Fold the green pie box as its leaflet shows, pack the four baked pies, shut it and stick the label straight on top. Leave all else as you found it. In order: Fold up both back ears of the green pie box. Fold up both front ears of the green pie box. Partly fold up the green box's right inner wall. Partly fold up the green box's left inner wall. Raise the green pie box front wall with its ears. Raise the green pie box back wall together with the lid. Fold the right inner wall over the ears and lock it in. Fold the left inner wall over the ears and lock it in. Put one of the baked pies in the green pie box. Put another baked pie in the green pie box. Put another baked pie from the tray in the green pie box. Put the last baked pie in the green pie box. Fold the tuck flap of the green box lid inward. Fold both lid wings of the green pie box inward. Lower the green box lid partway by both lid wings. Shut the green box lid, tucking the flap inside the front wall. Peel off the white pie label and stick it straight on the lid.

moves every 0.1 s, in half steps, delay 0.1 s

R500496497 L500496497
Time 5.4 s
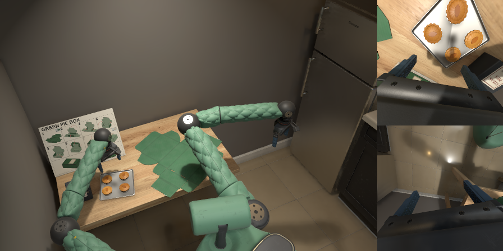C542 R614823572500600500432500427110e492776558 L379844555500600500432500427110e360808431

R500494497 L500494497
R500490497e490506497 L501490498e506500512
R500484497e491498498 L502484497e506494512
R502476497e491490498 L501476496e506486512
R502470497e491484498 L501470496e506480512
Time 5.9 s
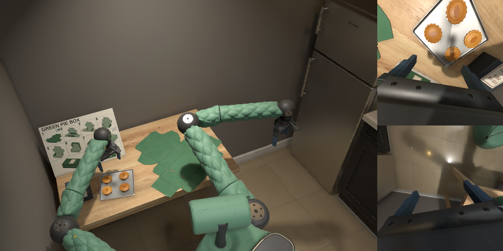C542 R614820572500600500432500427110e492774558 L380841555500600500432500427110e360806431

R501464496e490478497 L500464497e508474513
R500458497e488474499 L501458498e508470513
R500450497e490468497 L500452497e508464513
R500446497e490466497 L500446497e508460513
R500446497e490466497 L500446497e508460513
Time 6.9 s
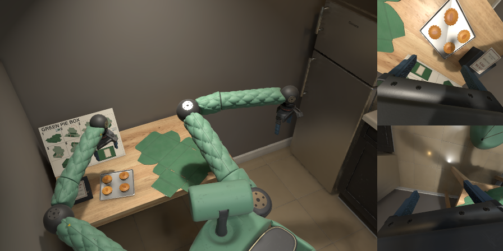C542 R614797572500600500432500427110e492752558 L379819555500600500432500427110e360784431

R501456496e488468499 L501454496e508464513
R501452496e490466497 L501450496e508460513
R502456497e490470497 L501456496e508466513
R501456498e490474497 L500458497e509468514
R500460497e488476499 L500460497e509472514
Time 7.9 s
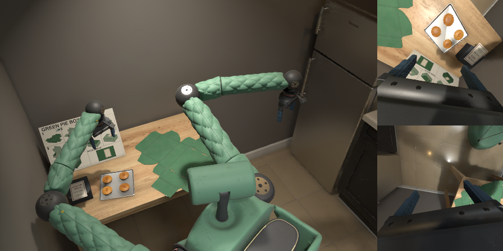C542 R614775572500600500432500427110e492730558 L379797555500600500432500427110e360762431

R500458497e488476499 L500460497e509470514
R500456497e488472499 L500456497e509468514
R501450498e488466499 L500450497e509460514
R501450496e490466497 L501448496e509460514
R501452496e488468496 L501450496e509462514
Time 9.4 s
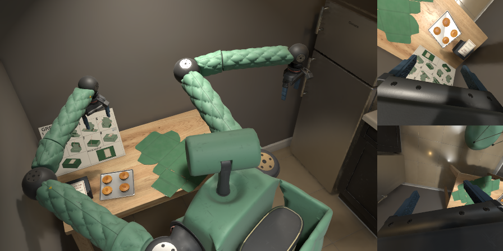C542 R614741572500600500432500427110e492696558 L379763555500600500432500427110e360728430

R500454497e487472498 L501454496e511464516
R500452497e487470498 L501452496e511462516
R501452496e487468498 L501452496e510462517
R501452496e487468498 L501454496e510464517
R501456496e487470498 L501456496e510464517
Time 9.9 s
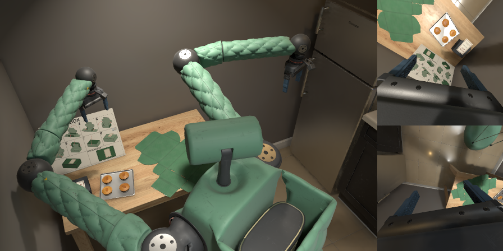C542 R614730572500600500432500427110e492684558 L379752555500600500432500427110e360717430

R501460496e487472498 L501460496e510466517
R501468496e487480498 L501468496e510472517
R501476496e487490498 L501476498e510482517
R500480497e487500498 L501482498e512490517
Re488504496 L500488497
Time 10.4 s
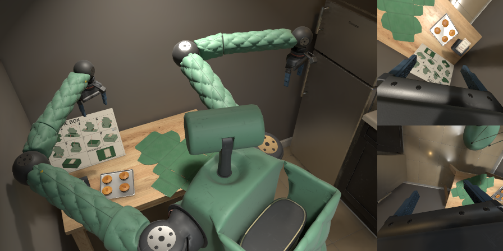C542 R614723572500600500432500427110e492676558 L380745555500600500432500427110e360709430

hold
L501494496
hold
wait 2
R501490496 L501490496
R501478496e487496498 L501478496e510490517
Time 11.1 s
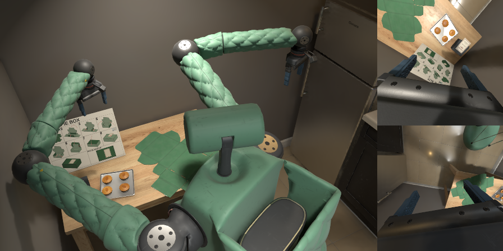C542 R614722572500600500432500427110e492676558 L379744555500600500432500427110e359708430

R501462496e487478498 L501462496e510472517
R501448496e487466498 L501448496e510458517
R502442494e486464495 L502442494e511456518
R502442494e486466495 L501444496e511458518
R501448496e485470496 L501450496e511462518
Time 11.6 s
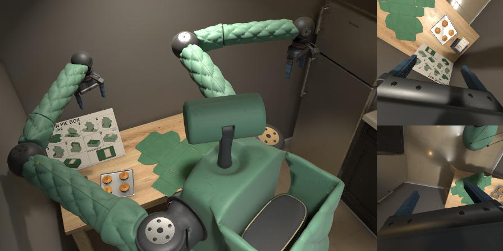C542 R614710572500600500432500427110e492664558 L380732555500600500432500427110e359697430

R501458498e484474498 L500460497e511468518
R500472500e486484499 L500474497e510476517
R500490497 L500490497
hold
hold
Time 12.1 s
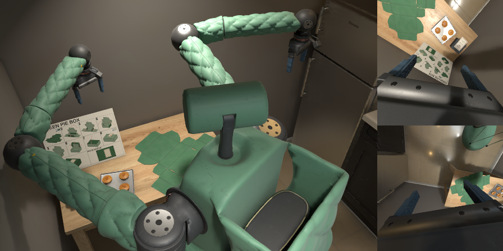C542 R614705572500600500432500427110e492659558 L379727555500600500432500427110e359691430

hold
R502494494
B500499500
B499496501
B499492502
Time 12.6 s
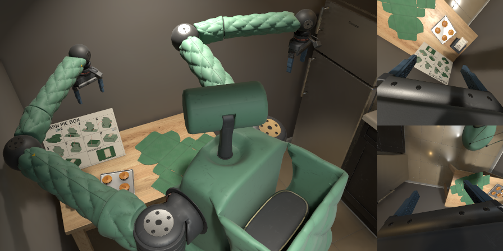C542 R614705572500600500432500427110e493659559 L379727555500600500432500427110e360691430

B498487503
B498483503
B497479504
L502496497 B497475505
B496470506
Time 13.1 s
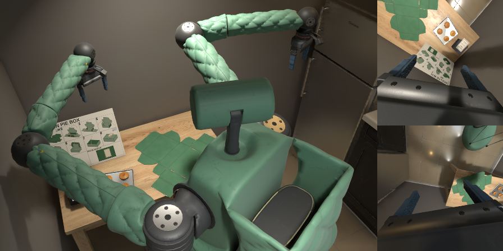C542 R620705580500600500433500426110e498659564 L385727559500600500433500426110e367691435

B496467506
B495464507
B495460508
B495457509
B495455508
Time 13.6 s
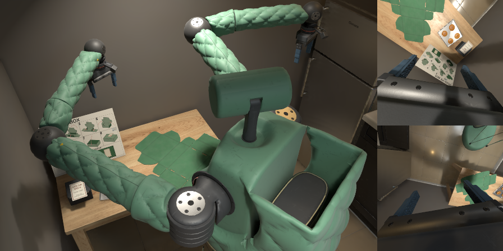C542 R629705595500600500435500424110e508659576 L395726568500600500435500424110e381691443

B494452509
B494452510
B494451510
B493448510
B493447510
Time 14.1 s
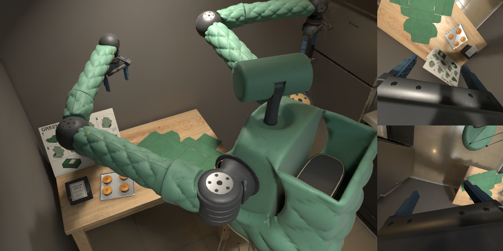C542 R642705615500600500438500422110e521659592 L409727580500600500438500422110e399691454

B494448510
B494448510
B493447510
B493448510
B494450510
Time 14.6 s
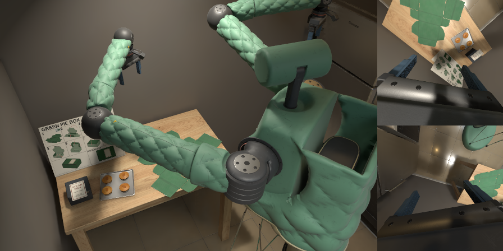C542 R654705638500600500441500420110e535659610 L423727594500600500440500420110e418691467

B494452510
B494453509
B494456508
B495457508
B495462508
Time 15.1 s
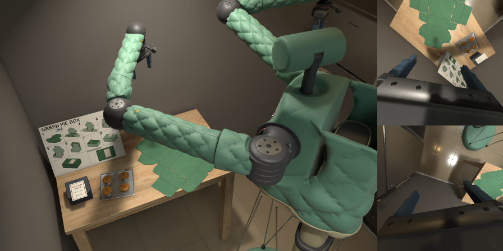C542 R665705657500600500443500418110e546659625 L435727606500600500443500418110e434691479

B496465507
B496468506
B496471506
B497476505
B498479504
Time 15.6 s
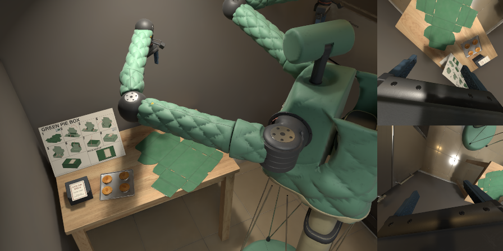C542 R671705671500600500445500416110e553659636 L443727614500600500445500416110e444691487

B498483503
B498488503
B499493502
hold
hold
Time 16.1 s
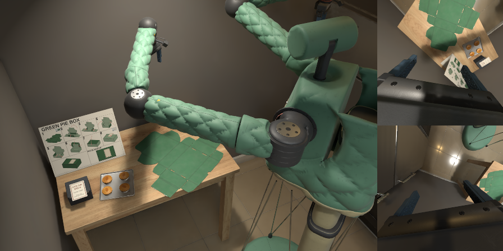C542 R673705676500600500446500416110e555658640 L446727617500600500446500416110e448691490

hold
hold
hold
hold
R502498497
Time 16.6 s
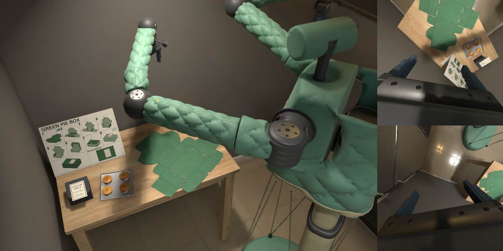C542 R673705676500600500446500416110e556659640 L445727617500600500446500416110e448691491

L502500497501498498500
L504506498504498498500
L509512502506496495500
L514516508509494492500e506520519
L518522513510490490500e505520516
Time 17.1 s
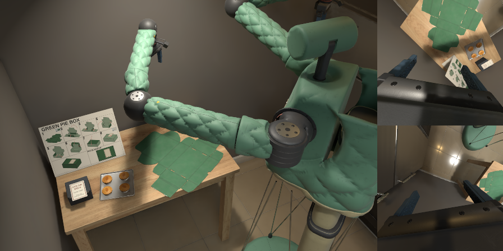C542 R673705675500600500446500416110e555659640 L447729618504600504448505414110e448693490

L521526518512488487500e505526516
L528530523515486484500e505538516
L532534524517484480500e503544512
L535534526518482479500e504548508
L537536528518478476500e505552506
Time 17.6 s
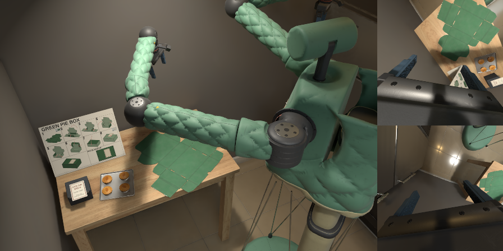C542 R673705676500600500446500416110e556659640 L454738625517597518462523410110e447701489

L542536531520476470500e505554506
L543538532520472467500e505556506
L544532535520470463500e506562505
L545526536520468460500e508562503
L545530536519464454500e509568502
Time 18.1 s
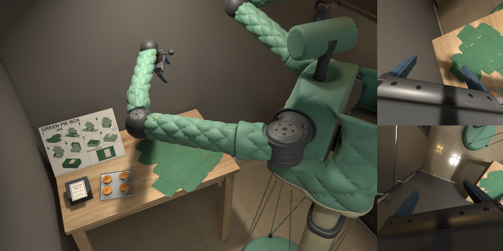C542 R673705675500600500446500416110e556659640 L466748635538583540497545411110e447714485

L544524535519462452500e510570500
L540520533517460448500e512576497
L534516531515456444500e515582494
L526514529514454438500e517584490
L518512526512454434500e520584490
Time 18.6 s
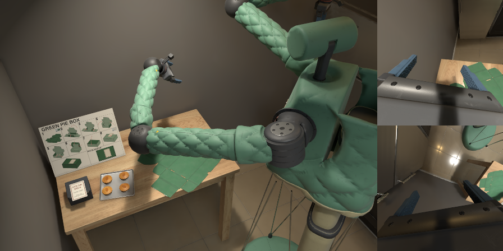C542 R673705675500600500446500416110e556659640 L475754644551553567552543426110e448732480

L507512520512454431500e523586490
L498514516510452427500e525588486
L487516510508452423500e528588483
L475520504507452420500e530588483
L465526496506450419500e533588480
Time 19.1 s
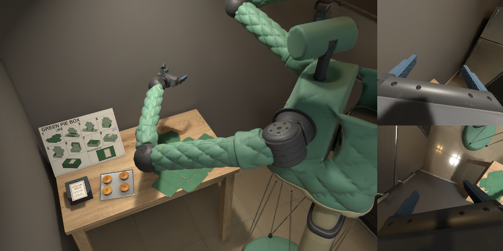C542 R673705675500600500446500416110e556659640 L473759649540516590592496460110e452750472

L457536488505450416500e537590478
L448544479505450416500e541590476
L440554470505450416500
L434558461508450416500
L425564454509446414500
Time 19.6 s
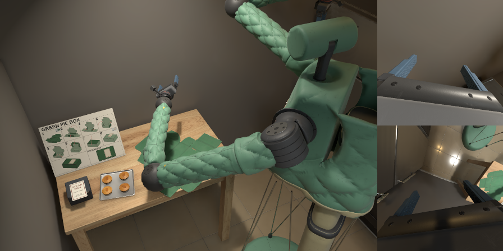C542 R673705675500600500446500416110e556659640 L459772644499497600570429499110e459769462

L420562447510446417500
L412560441511444418500e544564485
L405562434513442420500e540556490
L402560427514440421500e536548495
L406562419513438422500e534542498
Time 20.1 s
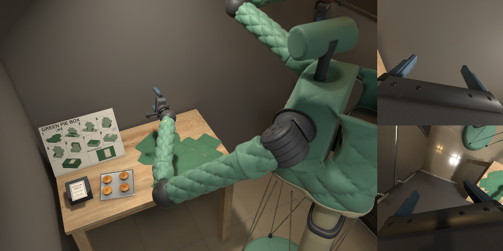C542 R673705675500600500446500416110e556659640 L435790629451508587499400509110e469784454

L415566414511438426500e532536501
L427570410511440428500e529532504
L444572408509442432500e528530506
L461578406508442433500e527528508
L477576408505444436500e526526509
